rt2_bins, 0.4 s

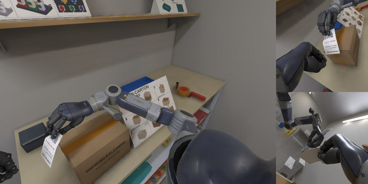R 487 -84 313, 19 75 -63, -12 65 75, 0, tips 16 42 124, 21 53 125, 4 54 125, -12 49 121, -28 52 109. L 472 49 286, 10 -30 -95, -59 75 -31, 0, tips 14 -41 124, 21 -51 126, 4 -50 125, -13 -51 121, -28 -53 109. Base. Head -46 33. Camera 97 -68 663, 58 -61 -55, -72 -69 0

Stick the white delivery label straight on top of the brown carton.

0 128 128 128 128 128 128 254 128 128 128 128 128 128 128 128 128 128 128 128 128 128 128 128 128 128 128 128 128 255 128 128 128 128 128 128 128 128 128 128 128 128 128 128 128 120 74 108 128 128
